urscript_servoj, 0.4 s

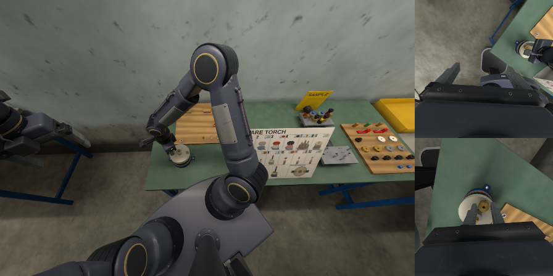R joints -19 44 9 110 -38 42 -36, 398 -37 116, 0 0 -100, 100 5 0, 31. L joints -14 4 1 92 -19 89 16, 384 226 409, 0 0 -100, 0 -100 0, 110. Torso joints 587. Base. Head -32 59. Camera 30 -35 765, 44 -27 -86, -52 -85 0
servoj([-0.3272, 0.7712, 0.1522, 1.9150, -0.6547, 0.7319, -0.6251]) # right
rq_move(184) # right
servoj([-0.2410, 0.0682, 0.0177, 1.6095, -0.3386, 1.5578, 0.2792]) # left
rq_move(0) # left
set_torso([0.587])
set_base([0.000, 0.000, 0.0000])
set_head([-0.5515, 1.0285])

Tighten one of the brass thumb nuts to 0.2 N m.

servoj([-0.1665, 0.7995, 0.3576, 1.9153, -0.8262, 0.8134, -1.3967]) # right
set_base([0.000, 0.000, 0.0005])
set_head([-0.5505, 1.0276])
